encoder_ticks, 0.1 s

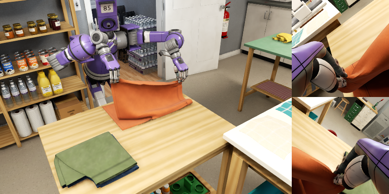R joints 130 45 -69 96 70 -92 46, 599 -192 1061, -1 0 -100, 100 0 -1, 0, tips 15 38 125, 21 50 126, 3 48 126, -12 47 122. L joints 124 56 -84 104 64 -72 51, 601 225 932, 0 0 -100, -100 0 0, 0, tips 14 -39 124, 22 -51 126, 6 -51 125, -12 -47 122. Torso joints 323. Base. Camera 1593 -601 1590, -74 43 -51, 53 85 -5
3531,2564,1269,3139,2840,1005,2576,0,15,38,125,21,50,126,3,48,126,-12,47,122,3460,2681,1094,3227,2776,1229,2630,0,14,-39,124,22,-51,126,6,-51,125,-12,-47,122,323,0,0,2048

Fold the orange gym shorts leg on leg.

3532,2558,1268,3126,2838,1007,2569,0,22,83,97,17,22,110,6,35,118,-12,48,122,3461,2678,1094,3220,2777,1229,2626,0,22,-82,98,17,-22,110,5,-37,118,-12,-47,122,323,0,0,2048
